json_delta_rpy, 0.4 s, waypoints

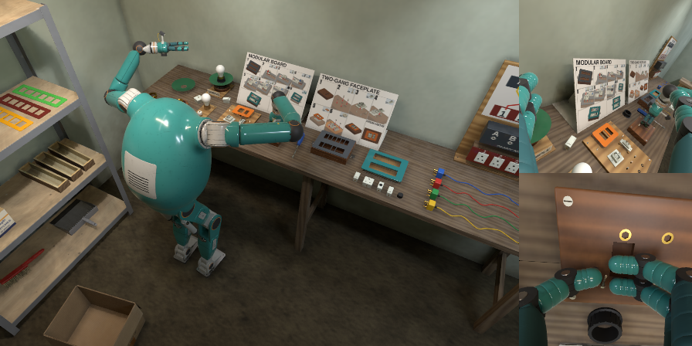R 490 -290 850, 1 2 -100, -18 98 2, 6, tips 0 -12 130, 12 11 131, -12 11 131. L 501 281 1193, 64 -76 -7, -70 -62 35, 126, tips 0 75 145, 12 -74 147, -12 -74 147. Base. Camera -862 -991 2171, 58 35 -73, 51 -86 0

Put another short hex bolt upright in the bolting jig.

{"right": {"position": {"x": 0.1, "y": -0.1, "z": -1.6}, "grip": 0.00, "thumb": {"thumb_x": 0.0, "thumb_y": 5.2, "thumb_z": -0.2}, "index": {"index_x": 0.0, "index_y": -5.0, "index_z": 0.0}, "middle": {"middle_x": 0.0, "middle_y": -5.0, "middle_z": 0.0}}, "left": {"position": {"x": 0.0, "y": 0.3, "z": 0.1}}, "base": {"forward": 0.1, "left": 0.0, "turn_left": 0.0}}
